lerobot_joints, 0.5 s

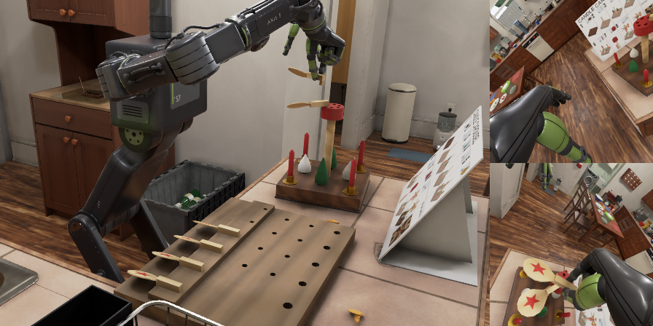R joints 108 25 -76 81 110 -75 -7, 492 -2 329, -2 4 -100, 37 93 4, 1, tips 15 34 124, 16 56 126, 6 45 63, -10 43 56, -22 42 50. L joints 120 83 -71 125 96 -100 42, 340 341 320, 0 0 -100, -100 0 0, 96, tips 15 12 123, 21 -106 124, 4 -106 125, -13 -107 122, -28 -104 102. Torso joints 459. Base. Camera 813 -1186 563, -37 85 -37, 91 41 3
{"right_j1.pos": 107.9, "right_j2.pos": 25.3, "right_j3.pos": -75.7, "right_j4.pos": 80.9, "right_j5.pos": 110.2, "right_j6.pos": -75.0, "right_j7.pos": -6.6, "right_grip.pos": 1, "right_thumb_x.pos": 14.9, "right_thumb_y.pos": 34.2, "right_thumb_z.pos": 124.0, "right_index_x.pos": 16.0, "right_index_y.pos": 55.9, "right_index_z.pos": 125.7, "right_middle_x.pos": 6.5, "right_middle_y.pos": 45.3, "right_middle_z.pos": 62.7, "right_ring_x.pos": -10.1, "right_ring_y.pos": 43.2, "right_ring_z.pos": 55.8, "right_little_x.pos": -22.0, "right_little_y.pos": 42.0, "right_little_z.pos": 50.4, "left_j1.pos": 120.0, "left_j2.pos": 83.3, "left_j3.pos": -71.0, "left_j4.pos": 125.0, "left_j5.pos": 96.2, "left_j6.pos": -100.4, "left_j7.pos": 42.1, "left_grip.pos": 100, "left_thumb_x.pos": 15.0, "left_thumb_y.pos": 12.0, "left_thumb_z.pos": 123.1, "left_index_x.pos": 21.1, "left_index_y.pos": -105.7, "left_index_z.pos": 124.2, "left_middle_x.pos": 4.0, "left_middle_y.pos": -106.2, "left_middle_z.pos": 125.3, "left_ring_x.pos": -12.5, "left_ring_y.pos": -106.9, "left_ring_z.pos": 121.5, "left_little_x.pos": -28.1, "left_little_y.pos": -104.4, "left_little_z.pos": 102.2, "t1.pos": 459.2, "forward.pos": 0.0, "left.pos": 0.0, "turn_left.pos": 0.0}

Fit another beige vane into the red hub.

{"right_j1.pos": 105.4, "right_j2.pos": 20.1, "right_j3.pos": -78.7, "right_j4.pos": 81.1, "right_j5.pos": 104.4, "right_j6.pos": -68.3, "right_j7.pos": 0.0, "right_grip.pos": 0, "right_thumb_x.pos": 15.9, "right_thumb_y.pos": 47.5, "right_thumb_z.pos": 119.5, "right_index_x.pos": 18.1, "right_index_y.pos": 42.9, "right_index_z.pos": 120.8, "right_middle_x.pos": 6.5, "right_middle_y.pos": 45.3, "right_middle_z.pos": 63.1, "right_ring_x.pos": -10.2, "right_ring_y.pos": 43.4, "right_ring_z.pos": 55.7, "right_little_x.pos": -21.6, "right_little_y.pos": 42.0, "right_little_z.pos": 50.3, "left_j1.pos": 120.0, "left_j2.pos": 83.1, "left_j3.pos": -71.0, "left_j4.pos": 125.0, "left_j5.pos": 96.3, "left_j6.pos": -100.5, "left_j7.pos": 42.3, "left_grip.pos": 100, "left_thumb_x.pos": 15.0, "left_thumb_y.pos": 12.0, "left_thumb_z.pos": 123.1, "left_index_x.pos": 21.1, "left_index_y.pos": -105.7, "left_index_z.pos": 124.2, "left_middle_x.pos": 4.0, "left_middle_y.pos": -106.2, "left_middle_z.pos": 125.3, "left_ring_x.pos": -12.5, "left_ring_y.pos": -106.9, "left_ring_z.pos": 121.5, "left_little_x.pos": -28.1, "left_little_y.pos": -104.4, "left_little_z.pos": 102.2, "t1.pos": 459.0, "forward.pos": 0.0, "left.pos": 0.0, "turn_left.pos": 0.0}
